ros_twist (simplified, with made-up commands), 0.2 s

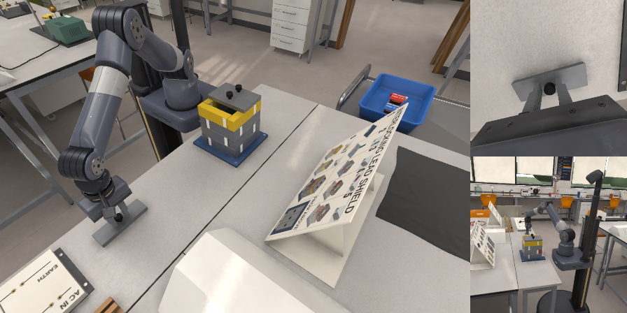R 330 -513 30, -1 0 -100, 0 -100 0, 30. Base. Camera 820 -595 644, -44 54 -72, 79 61 -3

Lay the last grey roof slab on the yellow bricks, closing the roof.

twist: {linear: {x: 0.000, y: 0.000, z: 0.000}, angular: {x: 0.00, y: 0.00, z: 0.00}}
gripper: {position: 0.000}
cmd_vel: {linear: {x: 0.000, y: 0.000}, angular: {z: 0.00}}
